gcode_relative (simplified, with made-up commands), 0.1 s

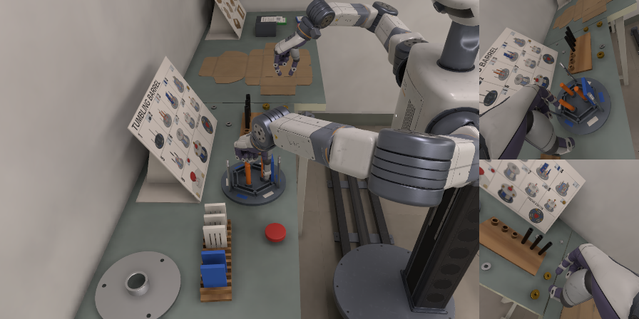R 441 -352 174, 1 0 -100, 100 0 1, 12, tips 15 28 124, 15 66 126, 7 43 74, -10 40 66, -21 39 59. L 510 114 134, -1 0 -100, -53 85 0, 43, tips 15 -7 125, 15 -87 125, 6 -43 74, -10 -40 66, -21 -39 60. Base. Camera 455 856 771, 11 -77 -63, -99 -10 -5

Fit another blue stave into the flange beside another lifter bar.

T1 G91 G1 X0.0 Y0.0 Z0.0 A0.0 B0.0 C0.0 S11.3
T2 G91 G1 X4.8 Y14.7 Z0.1 A0.0 B-0.1 C3.7 S43.3
